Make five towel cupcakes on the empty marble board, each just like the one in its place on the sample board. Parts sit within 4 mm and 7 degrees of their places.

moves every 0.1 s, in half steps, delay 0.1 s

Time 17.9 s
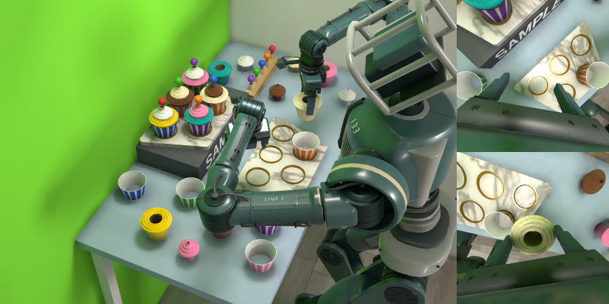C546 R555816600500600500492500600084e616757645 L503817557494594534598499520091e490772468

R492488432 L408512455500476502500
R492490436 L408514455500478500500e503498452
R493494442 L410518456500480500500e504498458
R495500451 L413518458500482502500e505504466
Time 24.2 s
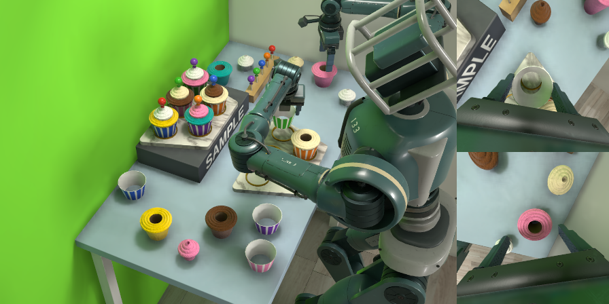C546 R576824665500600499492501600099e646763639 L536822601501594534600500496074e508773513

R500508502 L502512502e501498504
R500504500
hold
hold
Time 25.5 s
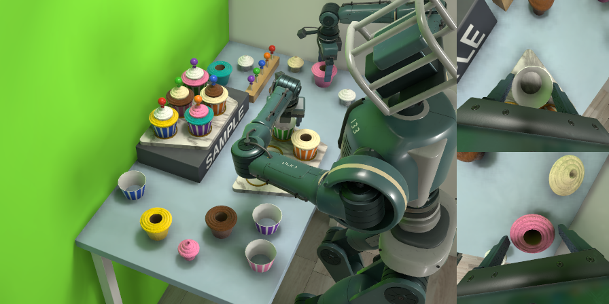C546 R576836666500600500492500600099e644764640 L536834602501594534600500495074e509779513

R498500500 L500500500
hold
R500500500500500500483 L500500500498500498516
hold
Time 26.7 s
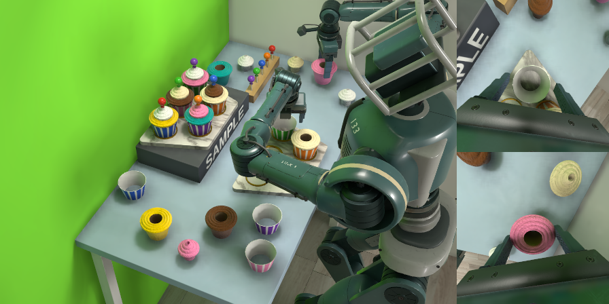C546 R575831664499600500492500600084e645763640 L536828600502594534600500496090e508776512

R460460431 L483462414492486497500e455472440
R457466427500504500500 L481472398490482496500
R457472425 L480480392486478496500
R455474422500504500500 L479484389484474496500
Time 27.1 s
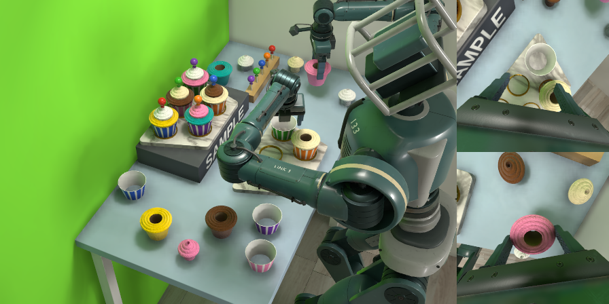C546 R567822649500600500495500600084e641763641 L533819583500596530600498505090e499771501

R455478422500506500500 L479488389484472496500
R456480420500506500500 L479494387484472496500
R455482422498506500500e441488513 L481496390483472495500e477488424
R453482422498506502500e436484508 L481498388483472495500
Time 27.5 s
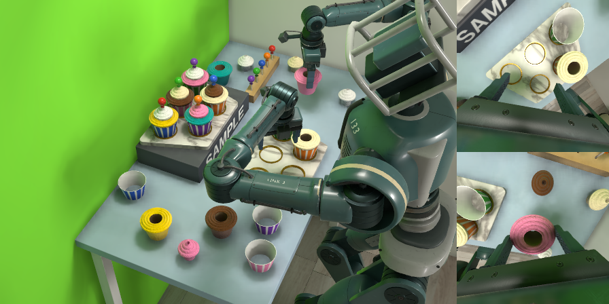C546 R557817632500600501498499600084e631762644 L528816559498598519597497525090e493770484

R455484422500506502500e434486506 L479502387484472496500
R456488420500504500500 L479508389484474496500
R454488420500504500500 L481512390484476496500
R459494427 L484520394486480496500
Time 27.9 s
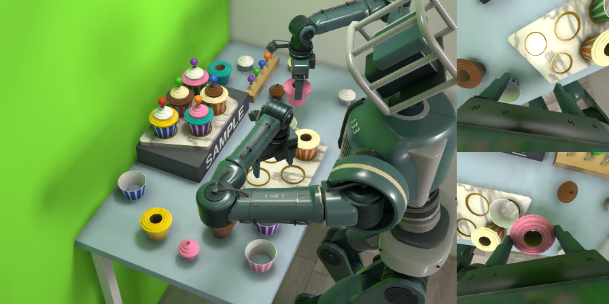C546 R547814615500600500503500600084e615759645 L524817535498600508589498545090e490768465

R465498438498502500500 L484526404490484496500
R474504456 L488532431494488499500
R484510473500502502500 L494534461496494499500
R494514489 L498526484
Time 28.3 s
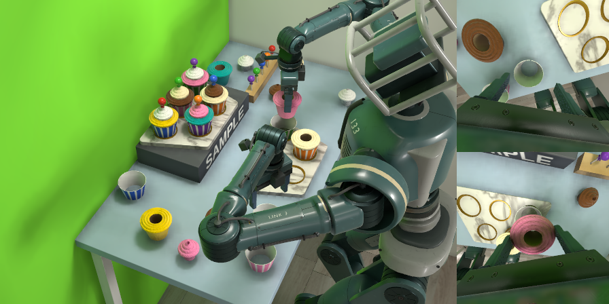C546 R539813601500600500504500600084e601758644 L521822515500600501583500556090e492771446

R498512498 L499516496
hold
L500502502
hold
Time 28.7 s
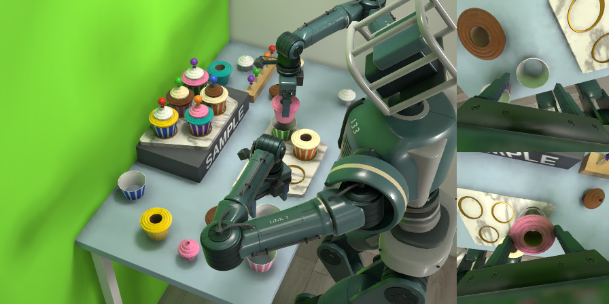C546 R538815600500600500505500600084e599759643 L520826513500600500582500557090e493772443

hold
R500514500 L500508500
R498530500 L500518500
R498544500e496510499 L500530500
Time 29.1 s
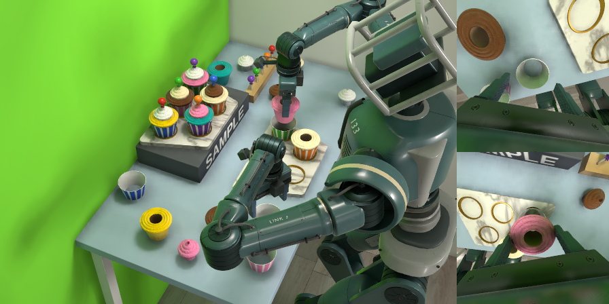C546 R538816600499600500505500600084e599760643 L520827513500600500582500557090e493773444

R498552502e494512499 L500540502
R500552502 L500540500
R500546500 L500534500
R500532500 L500526500
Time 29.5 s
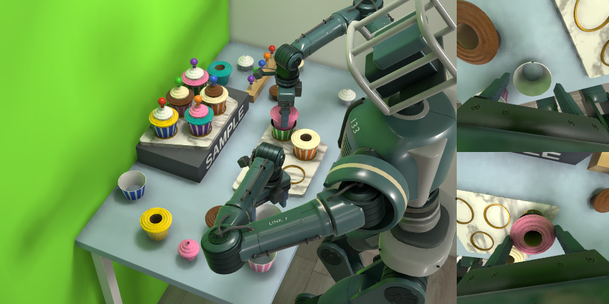C546 R538827600500600500505500600084e599763643 L520834513500600500582500557090e494777443

R500518500 L502516500
R500508500 L500506500
L500502500
hold
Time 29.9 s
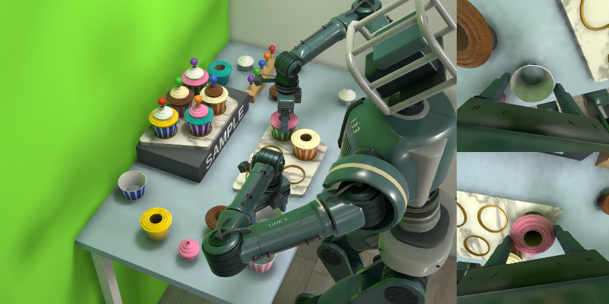C546 R538832600500600500505500600084e598765643 L520838513500600500582500557090e494779443

hold
R500498500500500500515 L502500500500500500497
L500500500500500500496
hold
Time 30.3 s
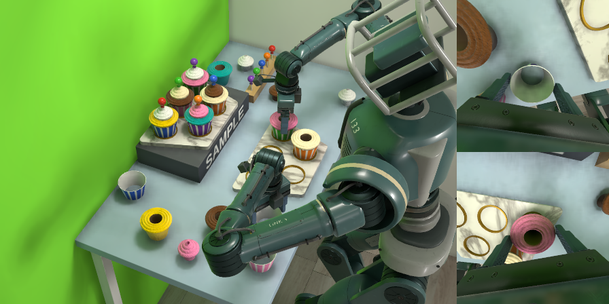C546 R538832600500600500505500600094e598765643 L520838513500600500582500557086e494779443

L500500500500500500497
hold
L500500500500500500497
hold
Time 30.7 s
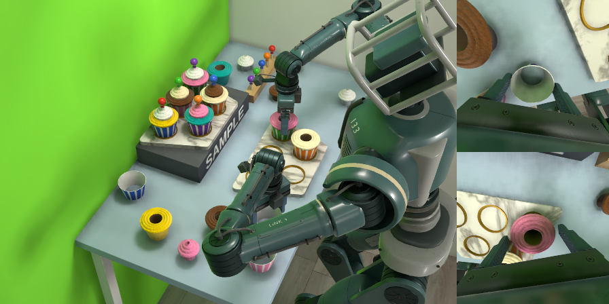C546 R538832600500600500505500600099e598765643 L520838513500600500582500557083e494779443

L500500498500500500497
hold
L500500500
R500498500 L500498502
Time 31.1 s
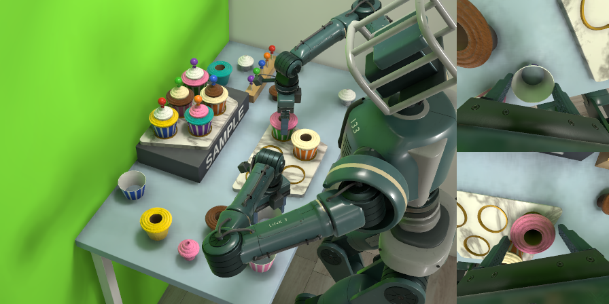C546 R538832600500600500505500600099e598765643 L520838513500600500582500557079e494779443

R500484500 L502488502500500500497
R500468500 L503476507500500500496
R501456508 L510468524500502500508
R499452520500498498500 L519464545e483484558
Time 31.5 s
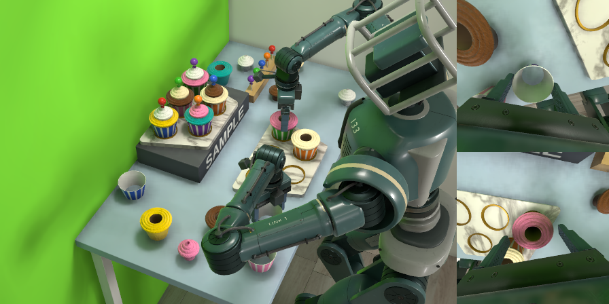C546 R538827600500600500505500600099e598764643 L521835514500600500582500557076e494778444

R499460548500496498500 L529464563500504500508e483486582
R496472576500494500500 L535464576500506500500e487488597
R496488592498492500500 L538468583500508500500e496488607
R495502596498492500500 L540472583500510500500
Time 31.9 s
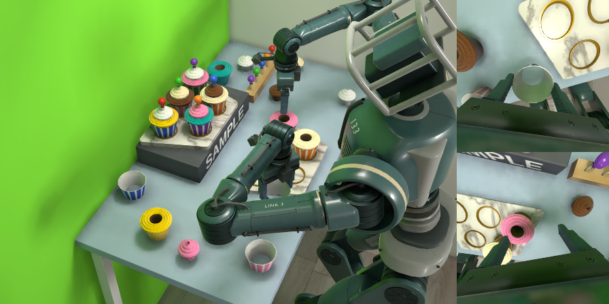C546 R537819612500600500501500600099e604761644 L528827529500600499584500554075e491775461

R495514600500490500500 L540474583502510500500
R495520598502490500500e516502500 L538478581502508500500
R494524592502492500500e508502501 L536484578500506500500
R493526582500494500500e502506498 L532490570500506500500
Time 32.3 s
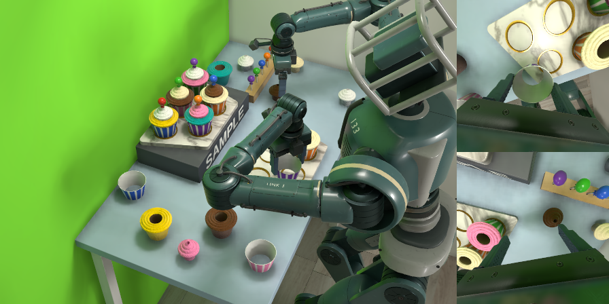C546 R536822634500600500494500600099e610762645 L536822547500600499588500548075e493773484

R497530558500496500500e498508500 L523500550
R497526532 L514508528
R498518514 L506512511
R499512504 L502512502
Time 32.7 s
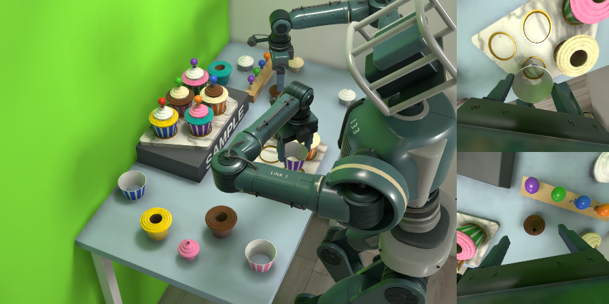C546 R535828645500600499492501600099e610763645 L541822556500600499589500546075e497772496

hold
R500502498
L500500500
hold
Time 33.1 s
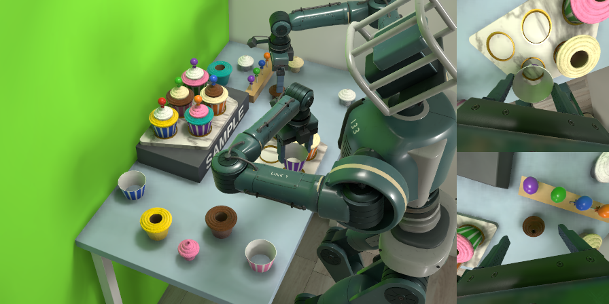C546 R535829645500600500492500600099e610764645 L541823556500600500589500546075e497773496

R500502500 L500502500
R500514502 L500516500
R499530504 L500532500
R500544502 L500542500
R500550502 L500542500502500500500
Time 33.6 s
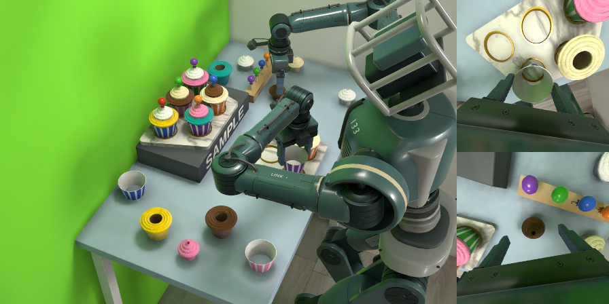C546 R535832646500600500492500600099e609765645 L541826556500600499589500546075e498775496

R500542502 L502532500
R500528500 L502520500
R500512498 L500510500
hold
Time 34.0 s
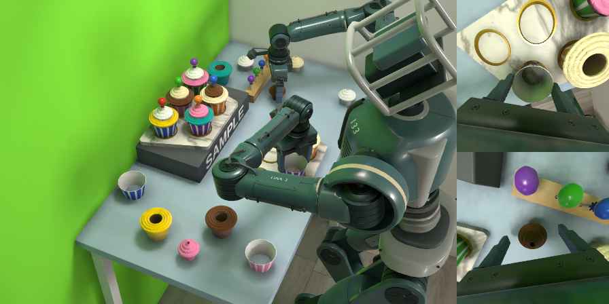C546 R535842646500600500492500600099e608768645 L541834557500600500589500546075e498779496

R500500500 L500500500
hold
R500500500500498500460 L500500500500500500516
R500500500500498500460
R500500500500500500460
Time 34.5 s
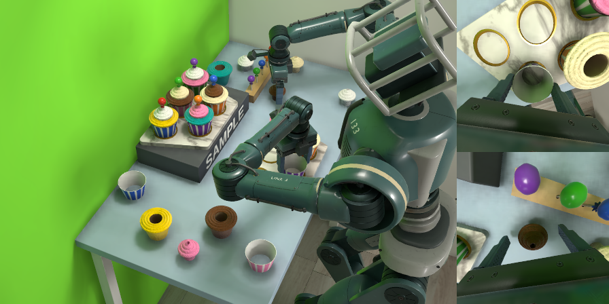C546 R535842646500600500491500600098e608768645 L541834557500600500589500546075e498779496

R500500500500502500464
hold
hold
hold
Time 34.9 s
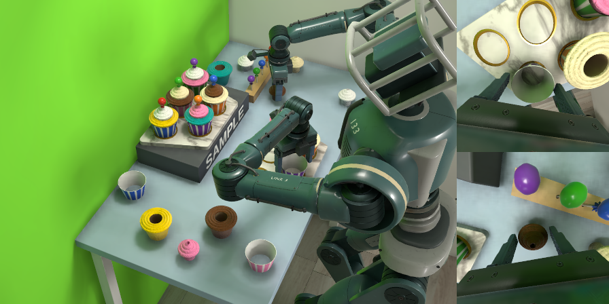C546 R535842646500600500492500600061e608768645 L541834557500600500589500546091e498779495

hold
R500498500 L500498500
R500490500 L500482500
R500478500 L498466500
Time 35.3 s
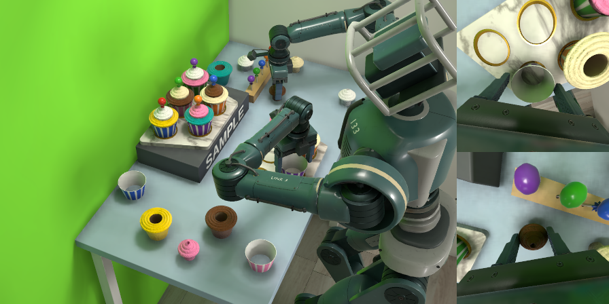C546 R535842646500600500492500600055e608768645 L541834557500600500589500546091e498779495

R501464494 L486458500
R504454484 L470458497500498500500
R509448469 L440464495502494502500
R513448455e512478502 L412472492503492505500e477472450
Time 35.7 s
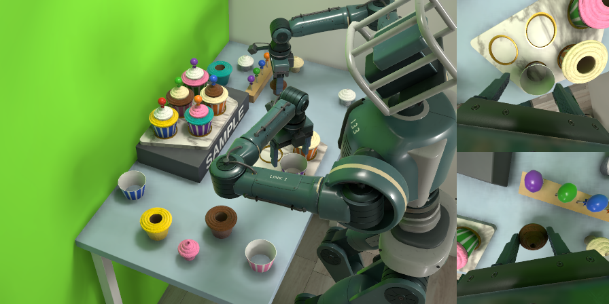C546 R536833644500600500492500600055e610766645 L536825556500600501588500547091e497775494

R514454446 L396480490505490505500
R517460440 L390486491505488507500
R518468436500498498500 L390492491507486507500
R516470434 L388494491509484507500
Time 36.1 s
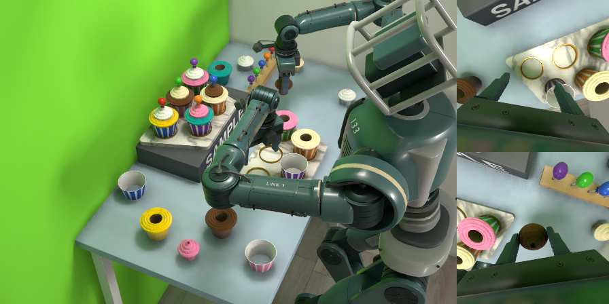C546 R539823631500600500492500600055e613762645 L513821554495600504584501554091e492770483

R517474432500500500500 L390496489509484507500
R519478430 L390498491507484509500
R519480430 L390500493509482509500e496494473
R519482430 L388500491509482509500e497496477
